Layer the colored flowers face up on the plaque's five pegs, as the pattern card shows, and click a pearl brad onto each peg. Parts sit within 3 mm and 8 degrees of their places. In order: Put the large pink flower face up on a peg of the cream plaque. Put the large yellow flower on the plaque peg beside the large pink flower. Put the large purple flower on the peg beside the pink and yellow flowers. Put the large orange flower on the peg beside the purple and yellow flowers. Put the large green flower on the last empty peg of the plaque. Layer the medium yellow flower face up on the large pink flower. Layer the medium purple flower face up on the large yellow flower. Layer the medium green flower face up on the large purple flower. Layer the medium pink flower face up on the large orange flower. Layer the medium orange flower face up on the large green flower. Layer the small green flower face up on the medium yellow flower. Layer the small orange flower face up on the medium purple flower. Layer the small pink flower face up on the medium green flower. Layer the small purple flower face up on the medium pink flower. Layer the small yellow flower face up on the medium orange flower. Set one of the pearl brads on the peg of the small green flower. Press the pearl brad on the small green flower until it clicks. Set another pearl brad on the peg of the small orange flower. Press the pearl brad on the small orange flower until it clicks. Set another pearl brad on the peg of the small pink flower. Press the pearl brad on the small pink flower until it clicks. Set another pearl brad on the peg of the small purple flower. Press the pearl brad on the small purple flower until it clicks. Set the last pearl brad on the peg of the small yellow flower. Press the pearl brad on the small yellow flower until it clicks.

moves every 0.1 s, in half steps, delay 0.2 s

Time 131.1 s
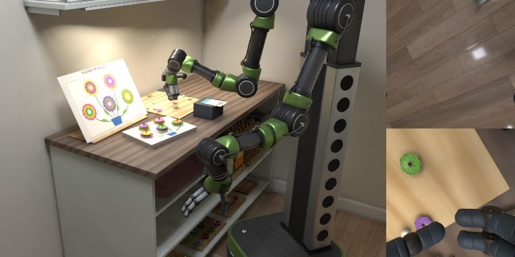C522 R472661737498600504549504413010t500486629i512513630m488513630e563633710 L514691536466594499585531542126t500575645i512426647m488426647e586626582

R506506513t500494500i500506500m500507500
R515530548t500490500i500510500m500510500
R527554584498502501500m500509500
R536572606498502499500
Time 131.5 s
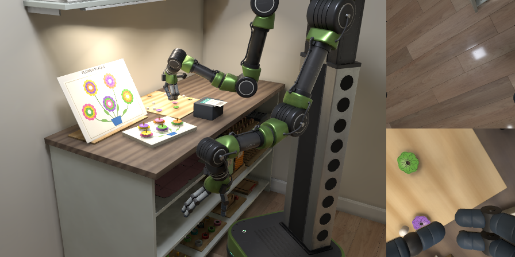C522 R472661738498600503549504413015t500483629i512515630m488515630e563633710 L514691536466594499585531542126t500575645i512426647m488426647e586626582

R536570600498502499500
R525546568
R513522534
hold
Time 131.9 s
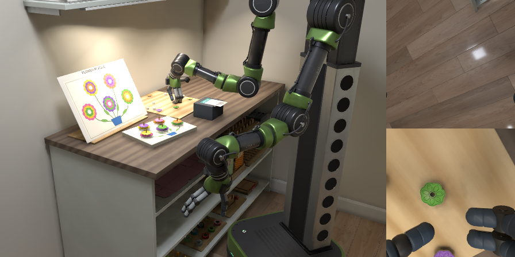C522 R477672754499600502549502413029t500476629i512522630m488522630e567633711 L514691537466594499585531542126t500575645i512426647m488426647e586626582

hold
hold
R501506504
R502514506
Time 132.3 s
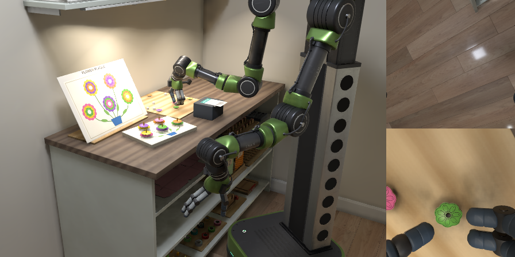C522 R478674756499600502549502413029t500476629i512522630m488522630e567633711 L514691536466594499585531542126t500575645i512426647m488426647e586626582

R502522506
R501522504
R501518502
R502512499
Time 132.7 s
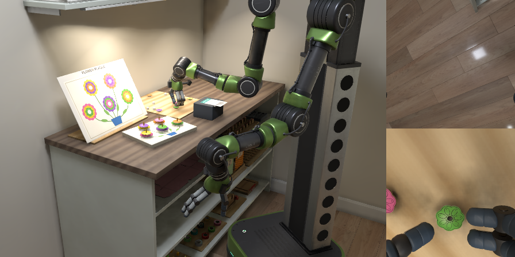C522 R478677757499600502549502413029t500476629i512522630m488522630e567633711 L514691536466594499585531542126t500575645i512426647m488426647e586626582

R502508499
hold
hold
hold
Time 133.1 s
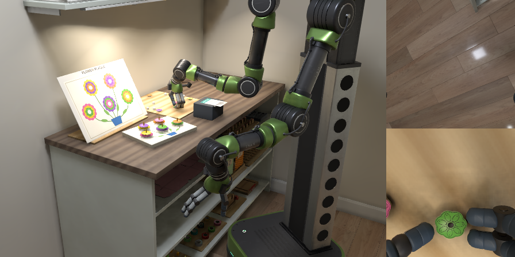C522 R478679757499600502549502413029t500476629i512522630m488522630e567633711 L514691536466594499585531542126t500575645i512426647m488426647e586626582

Rt500504500i500496500m500496500
Rt500508500i500492500m500493500
Rt500502499i500499500m500498500
Rt500502500i500498500m500498500
hold
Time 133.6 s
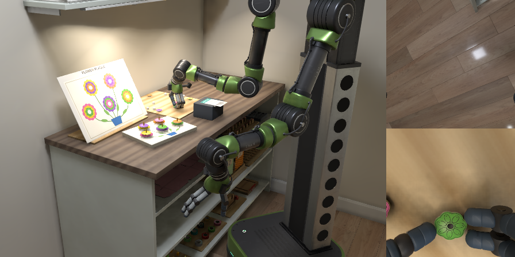C522 R478679757499600502549502413020t500481629i512518630m488518631e568633711 L514691536466594499585531542126t500575645i512426647m488426647e586626582

Rt500504499i500497499m500497499
hold
hold
Rt500503499i500498499m500498499
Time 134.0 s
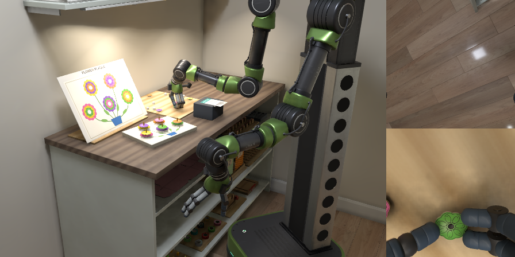C522 R478679757499600502549502413017t500483629i512517630m488517630e568633711 L514691536466594499585531542126t500575645i512426647m488426647e586626582

hold
hold
R501480498i500498500
R500458492500498500500
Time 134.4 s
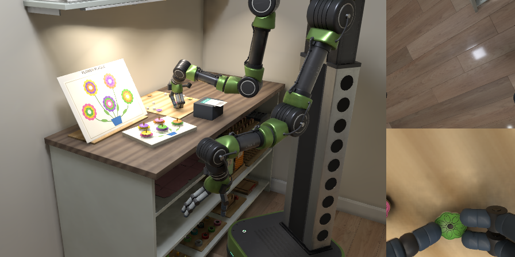C522 R478679757499600502549502413017t500483629i512517630m488517630e568633711 L514691536466594499585531542126t500575645i512426647m488426647e586626582

R491434467501494502500
R482422436501492502500m500497499
R473420402502490501500
R466424377502490501500t500504498i500497499
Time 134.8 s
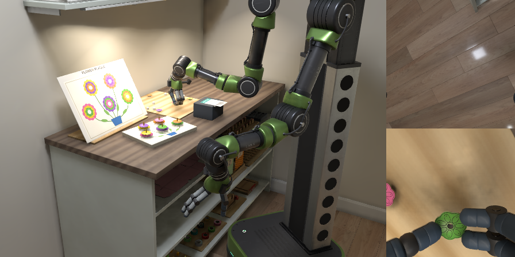C522 R476671753498600502551503414017t500483629i512517630m488517630e567633711 L514691537466594499585531542126t500575645i512426647m488426647e586626582

R461436359502492501500
R457446352501494502500
R457460346500494500500
R457468346
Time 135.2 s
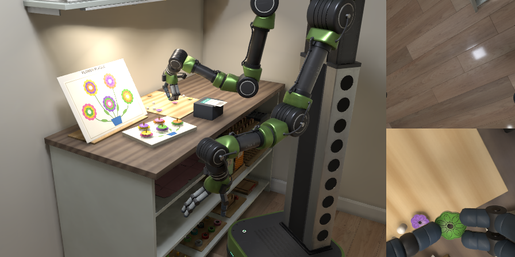C522 R470659731497600504555505416017t500483629i512516630m488517630e563633709 L514691536466594499585531542126t500575645i512426647m488426647e586626582

R459478343500496500500
R456484342
R456492342501498502500
R456500342
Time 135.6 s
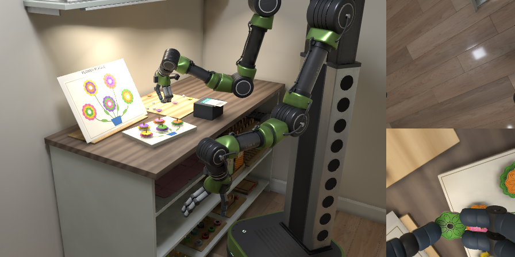C522 R463655705497600505557506418017t500483629i512516630m488517630e553631704 L514691536466594498585531542126t500575645i512426647m488426647e586626582

R458506341
R459512343501500502500
R462516357
R467520374501502502500
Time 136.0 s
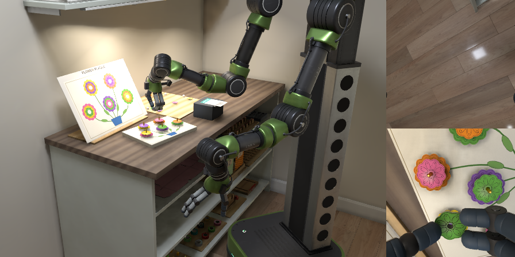C522 R455656678497600506557507418017t500483629i512516630m488517630e543627694 L514691536466594499585531542126t500575645i512426647m488426647e586626582

R476520405
R483520432
R492512463499502502500
R498506484
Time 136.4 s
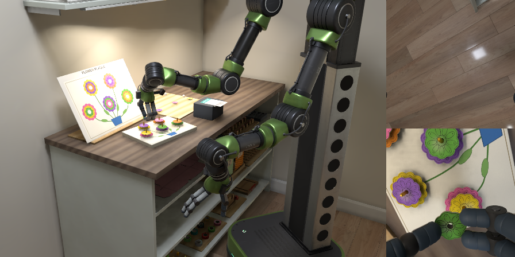C522 R450659660496600507556508418017t500483629i512516630m488517630e536622685 L514691536466594499585531542126t500575645i512426647m488426647e586626582

hold
R502500501500500500500
hold
hold
R503512503m500498500
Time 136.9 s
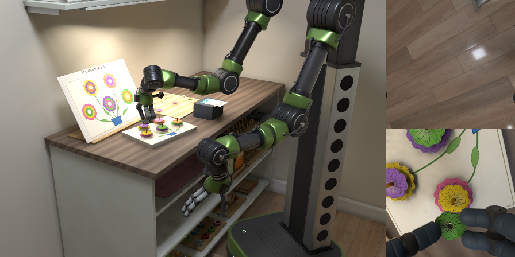C522 R450660658495600507555508417017t500483629i512516630m488517630e535621684 L514691536466594499585531542126t500575645i512426647m488426647e587626582

R508524506t500503498
R508530506502500499500t500503499i500498499
R508526506
R505520503t500502499m500499500
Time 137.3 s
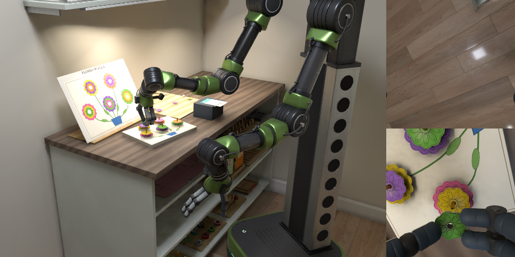C522 R451663658496600507555508417017t500483629i512517630m488517631e536622684 L514691536466594499585531542126t500575645i512426647m488426647e587626582

R503520503
R502518501
R501518502
R502524501
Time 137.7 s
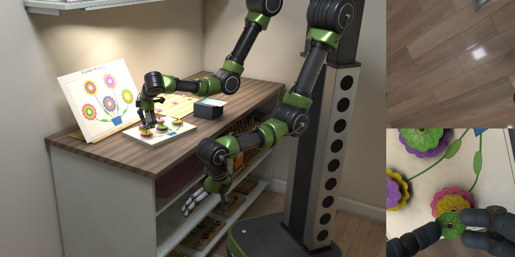C522 R451667658496600508556509417017t500483629i512517630m488517631e537622684 L514691536466594499585531542126t500575645i512426647m488426647e586626582

R502530501
R502524501
hold
R501504502
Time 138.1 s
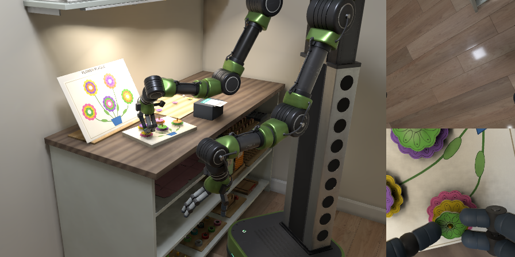C522 R451671658496600508555509417017t500483629i512517630m488517631e537622684 L514691536466594499585531542126t500575645i512426647m488426647e586626582

hold
hold
hold
R502498501t500501500i500499500
